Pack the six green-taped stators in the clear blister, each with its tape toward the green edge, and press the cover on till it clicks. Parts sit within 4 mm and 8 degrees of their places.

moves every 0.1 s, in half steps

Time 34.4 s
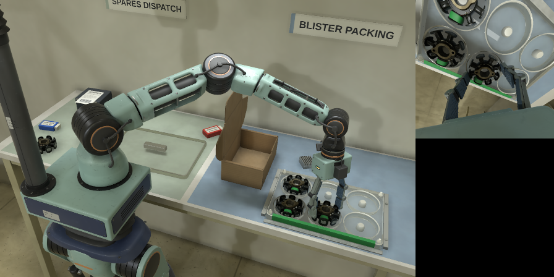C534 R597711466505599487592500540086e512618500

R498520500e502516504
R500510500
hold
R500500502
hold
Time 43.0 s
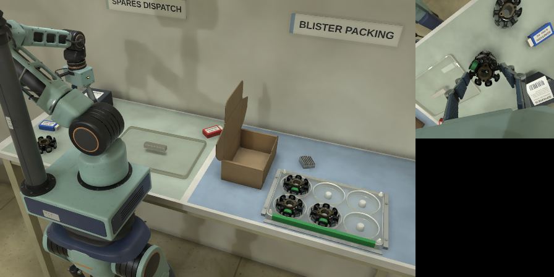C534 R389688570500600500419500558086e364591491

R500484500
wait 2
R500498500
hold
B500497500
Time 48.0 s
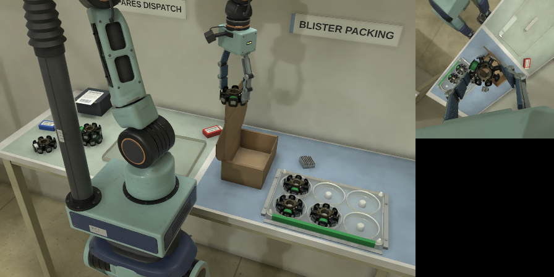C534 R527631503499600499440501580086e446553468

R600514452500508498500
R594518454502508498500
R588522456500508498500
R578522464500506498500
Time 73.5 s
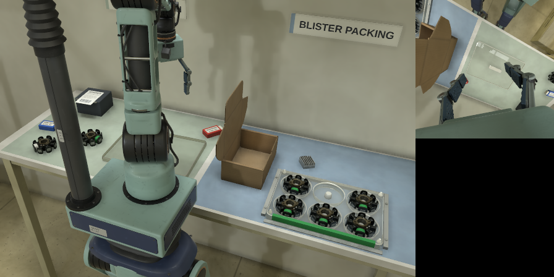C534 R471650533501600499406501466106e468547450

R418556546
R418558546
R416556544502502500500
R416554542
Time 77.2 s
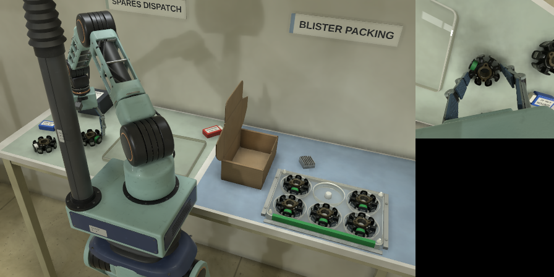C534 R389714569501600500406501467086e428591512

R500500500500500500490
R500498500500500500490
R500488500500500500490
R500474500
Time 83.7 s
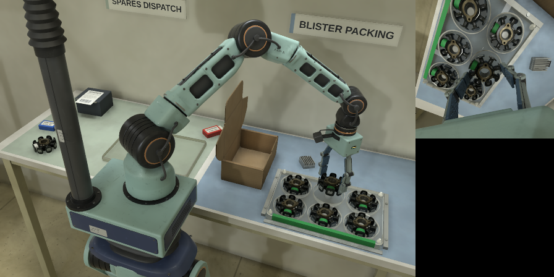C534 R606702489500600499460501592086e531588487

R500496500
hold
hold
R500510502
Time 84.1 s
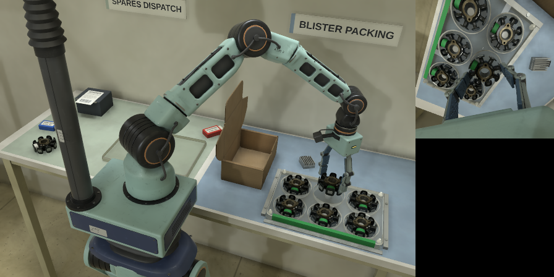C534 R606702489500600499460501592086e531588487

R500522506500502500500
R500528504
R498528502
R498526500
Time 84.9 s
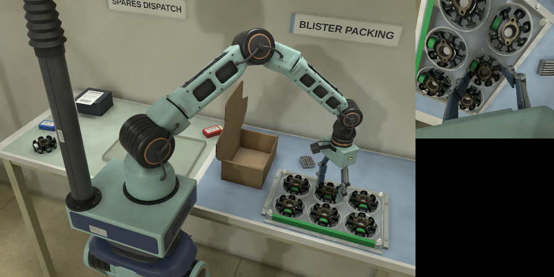C534 R606713490500600499461501592086e534594489

hold
hold
R498502500500500500513
hold
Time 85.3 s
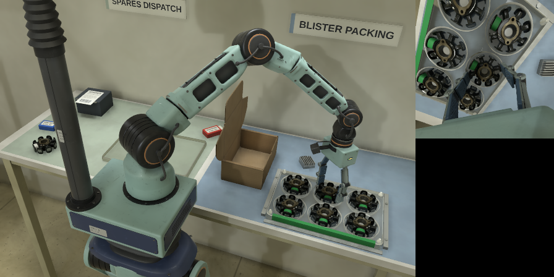C534 R606713490500600499461501592088e534594489

hold
R500500500
hold
hold
R498490500
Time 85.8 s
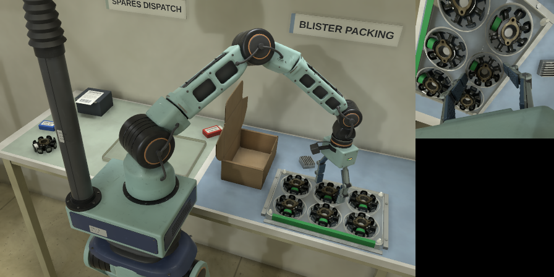C534 R606713490500600499461501592099e534594489

R492476502
R480456508
R468440512500502500500
R456424514500504500460
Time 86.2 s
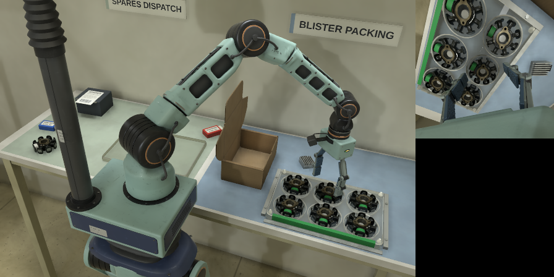C534 R602704492500600499461501592099e529587489

R446416518500506500460
R440412520500508500460
R436410522500510502465
R434412522500512502500
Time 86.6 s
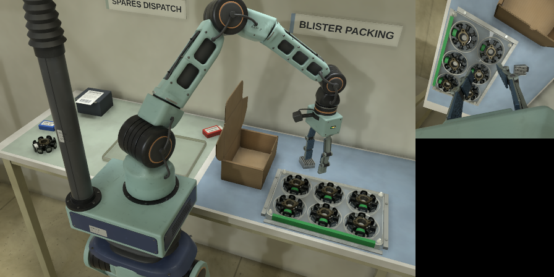C534 R589686496501600500467500594060e514572488

R432414522498514502500
R428416524498514502500
R430420526498514502500
R430420526500514502500
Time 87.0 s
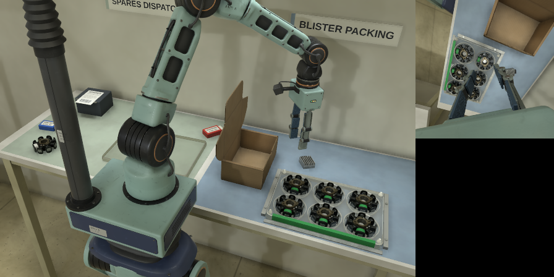C534 R576670500500600500475500597052e497561483

R426420528500514500500e428460464
R422424528500514500500
R420428532498514502500
R418432532498514502500
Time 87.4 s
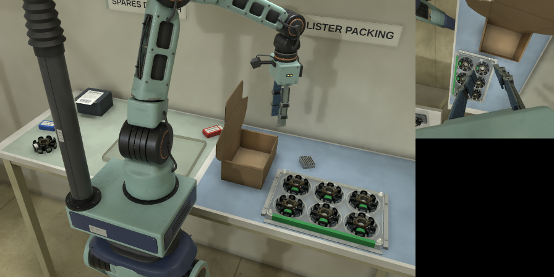C534 R557651507501600500487500599052e482552472

R416438534500514502500
R412446534500514502500
R406454538500514502500
R404468542500514500500
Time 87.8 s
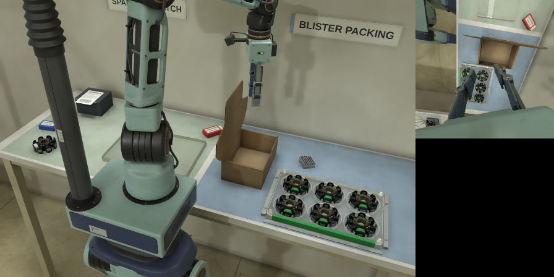C534 R538639514500600500497500600052e474548457

R400482544500514500500
R402498544500514502500
R400512546500516502500
R404526546500514502500
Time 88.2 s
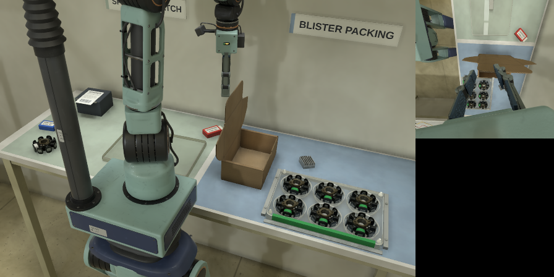C534 R516638523501600499508501600052e472547450

R408540546500514502500
R412552544502514502500
R416560544502514502500
R420566542502514500500
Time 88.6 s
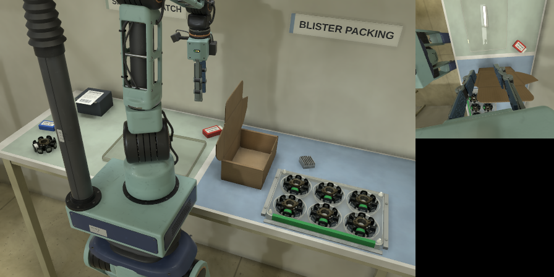C534 R496648533500600499519501598052e470548456

R424570540502514500500
R426576540502512502500
R430578540502512502500
R434580538502510502500
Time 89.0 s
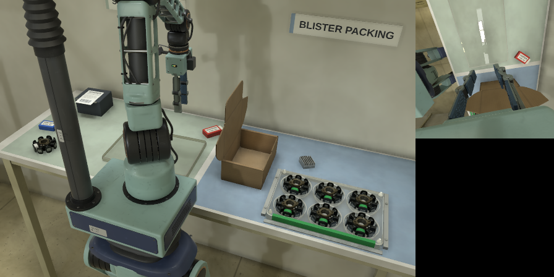C534 R480665541500600499528501596052e466550468

R436580536502506500500
R438582536502504500500
R438586538e460534572
R446580534
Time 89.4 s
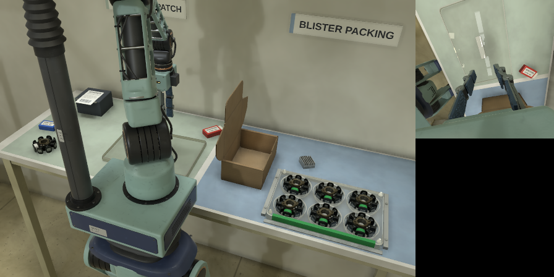C534 R468680548500600499532501595052e458556484

R454574528
R468560520
R480544514
R490526506
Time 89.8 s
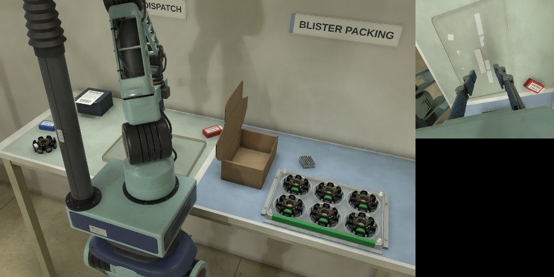C534 R459695554500600499532501595052e453563494

R496510502
R500502500
hold
hold
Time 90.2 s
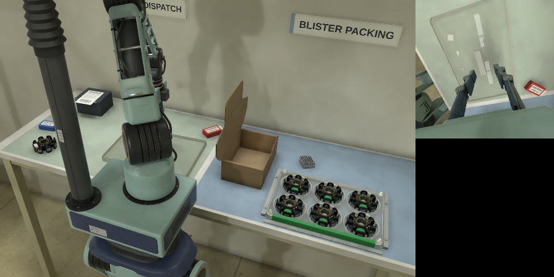C534 R458698554500600500532500595052e453563495

R494512494500502500500
R486526490
R484542490
R488552492
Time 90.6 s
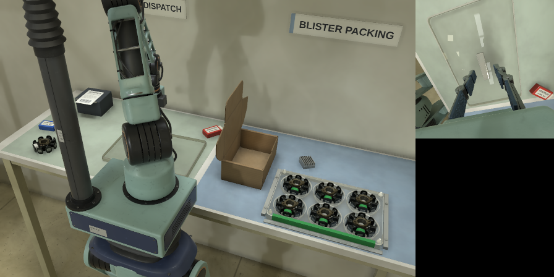C534 R455704552500600500533500594052e451565497

R494552494
R498542498
R500532500
R500524500
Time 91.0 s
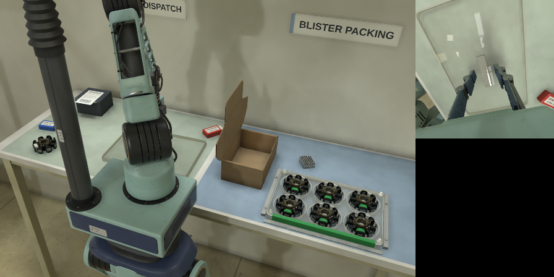C534 R455713552500600500533500594052e450570503

R500514500
hold
hold
R500502500500500500464
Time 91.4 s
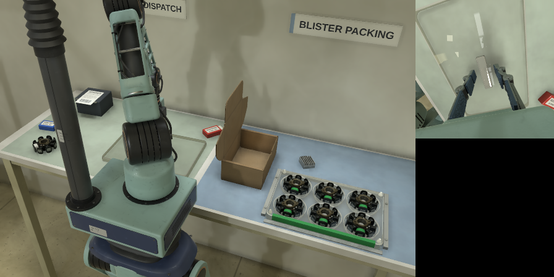C534 R455714552500600500533500594052e450571504

hold
hold
hold
hold
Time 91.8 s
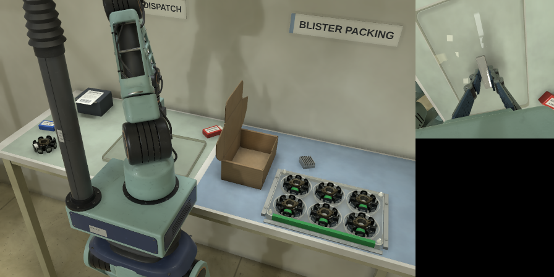C534 R455714552500600500533500594022e450571504

hold
R500498500
R500488500
R500476500
R500462500
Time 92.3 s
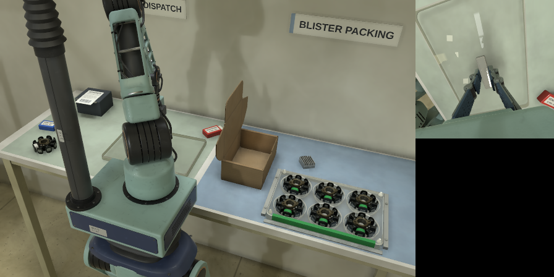C534 R455713552500600500533500594021e450569503

R500454500
R500460500
R502472502
R500486502
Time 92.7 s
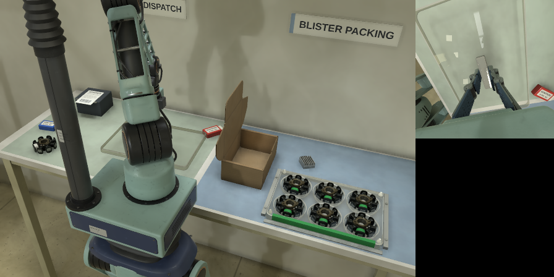C534 R455703552500600500533500594021e451565497

R500496500
hold
hold
R500484500
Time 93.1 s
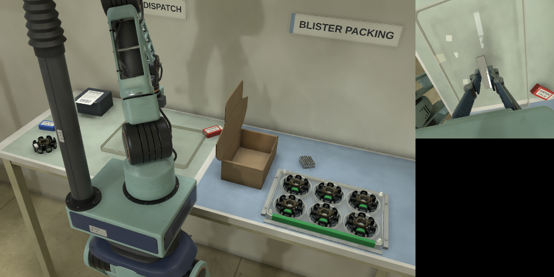C534 R455703552500600500533500594021e451565497

R500464498
R502440498
R506420496
R508404496
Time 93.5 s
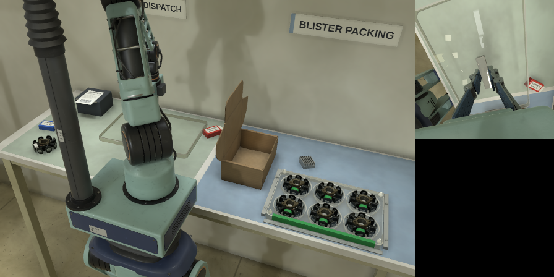C534 R456688551500600500533500595021e452560489

R510394494498502500500
R512392492
R518394490
R522392486
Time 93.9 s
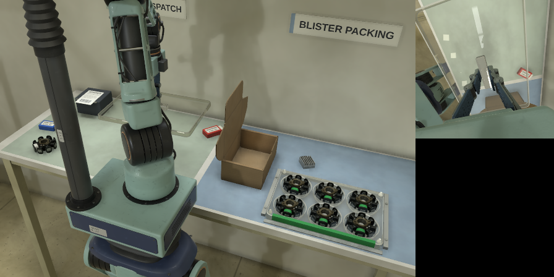C534 R459665549499600500533500594021e458552474

R526392484
R532396482
R538402478
R546406472
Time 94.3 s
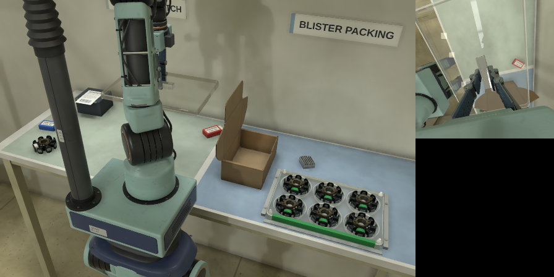C534 R466642544499600500533500594021e464549462

R556410466500502500500
R566422462
R574430458
R580448454
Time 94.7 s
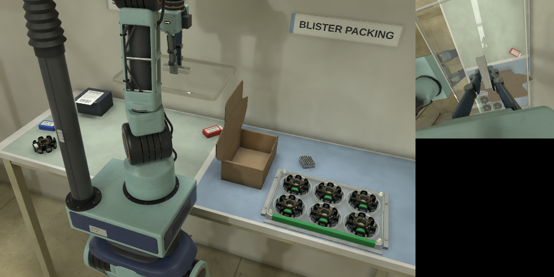C534 R481626536499600501534500594021e470547450

R588460450498502498500
R592472448
R596480448
R596490448
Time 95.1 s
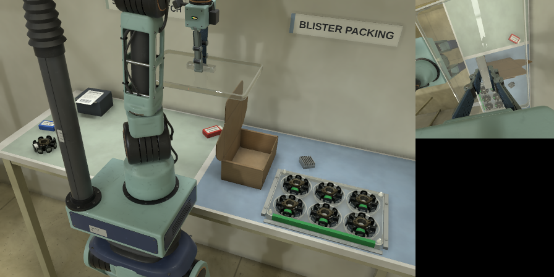C534 R501620525499600501535500594021e473548442

R596498448
R598504446e510502492
R598508448498502500500e508500502
R596510450
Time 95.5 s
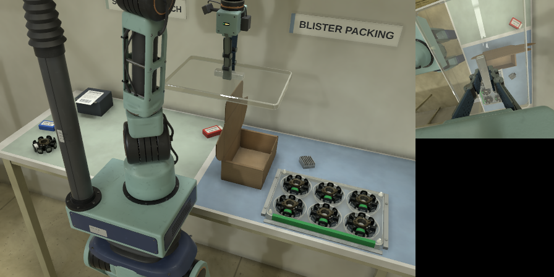C534 R523621513498600500535501594021e475548440

R598510452
R598512452
R598516452
R598518452
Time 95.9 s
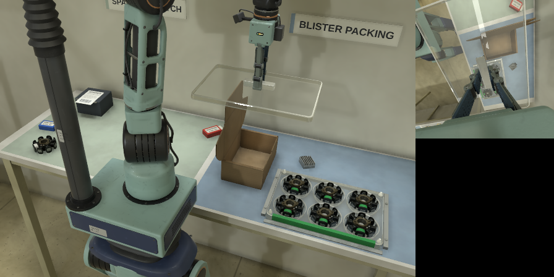C534 R544624503498600500535500594021e475548449

R598522454
R598528454498502498500
R596534456
R592540456
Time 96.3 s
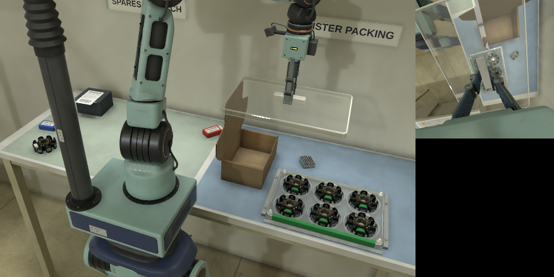C534 R565631493499600499536501593021e480551469

R590548456
R586558462
R580566466e572542546
R570576470
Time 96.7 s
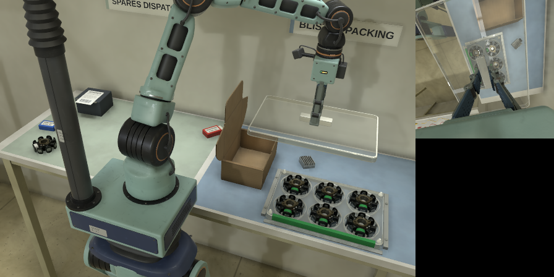C534 R584644485499600499536501593021e496559482

R564586472
R554592478500502498500
R546598482
R536602488
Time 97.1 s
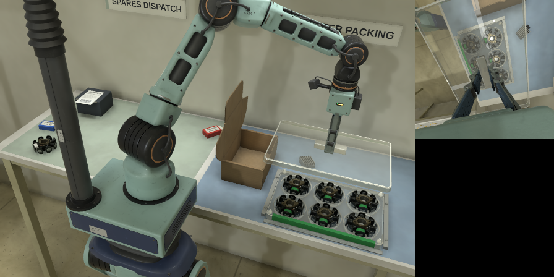C534 R595664480499600499537501593021e510569486

R528606490
R520606494502500500500e544546518
R512604496
R508598498
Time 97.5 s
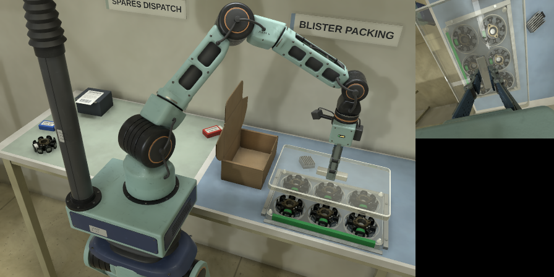C534 R600687478499600500537501593021e521579490

R504584500
R502560500
R500540500
R498518500
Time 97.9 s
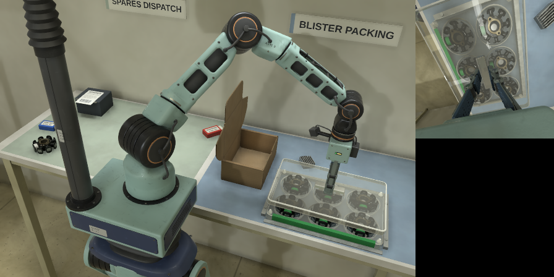C534 R600699478499600500537501593021e526586491

hold
R500498502
hold
R500500500
hold
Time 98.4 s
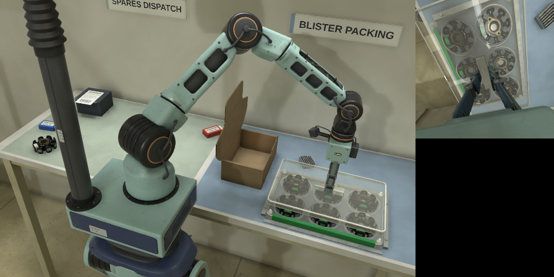C534 R600699478499600500537500593021e526586491

R502508498
R506522500500498500500
R506530500
R502530500
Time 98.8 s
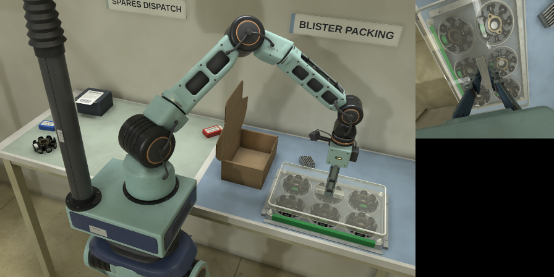C534 R601703478499600500536501593021e528588491

R500526500
R498526500
R500518500
R500508500
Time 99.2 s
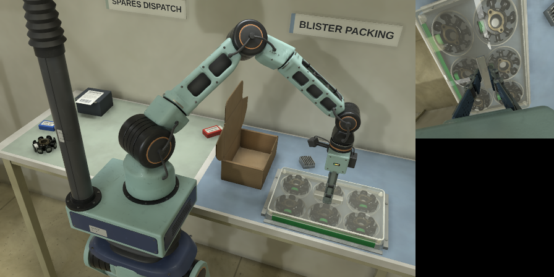C534 R601708478500600500536500593022e530590491

hold
hold
R500510500
R500516500
R500520500
